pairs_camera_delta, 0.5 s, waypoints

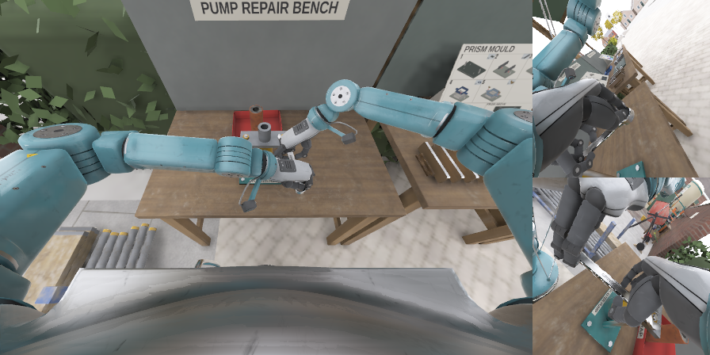R 78 -59 561, 0 53 85, -99 12 -7, 11, tips 18 29 106, 18 65 108, 7 45 63. L 91 25 492, 27 40 88, -95 28 16, 0, tips 19 -54 119, 21 -64 128, 1 -61 128. Base. Head 0 58. Camera 649, 0 -53 -85

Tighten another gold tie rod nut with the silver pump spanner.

R: position x=+0 y=+6 z=-2 rotation rx=+0.0 ry=-0.4 rz=-1.1 grip=+10 thumb thumb_x=-1 thumb_y=-7 thumb_z=-1 index index_x=-2 index_y=+7 index_z=-1 middle middle_x=-1 middle_y=-1 middle_z=+10 | L: position x=-4 y=+0 z=+2 rotation rx=-0.3 ry=-1.0 rz=-1.4 thumb thumb_x=+1 thumb_y=-18 thumb_z=-12 index index_x=-1 index_y=+34 index_z=-16 middle middle_x=+3 middle_y=+19 middle_z=-10 | base forward=+0 left=+0 turn_left=+0.0
